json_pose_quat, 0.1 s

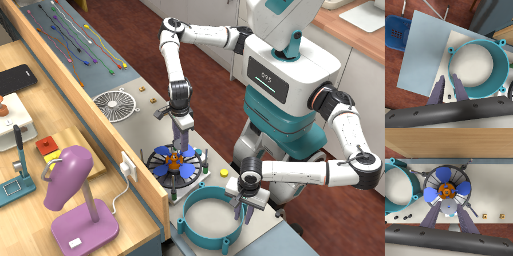R 472 -73 175, -1 0 -100, -14 -99 0, 50. L 466 279 119, 0 0 -100, 47 -88 0, 26. Base. Camera 1010 739 1272, -41 -56 -72, -81 58 1
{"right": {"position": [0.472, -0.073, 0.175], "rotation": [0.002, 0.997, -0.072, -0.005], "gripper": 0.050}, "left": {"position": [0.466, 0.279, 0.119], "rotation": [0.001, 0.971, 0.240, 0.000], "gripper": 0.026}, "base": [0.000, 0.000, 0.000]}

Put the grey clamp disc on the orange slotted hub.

{"right": {"position": [0.502, -0.066, 0.173], "rotation": [0.001, 0.997, -0.082, 0.001], "gripper": 0.041}}
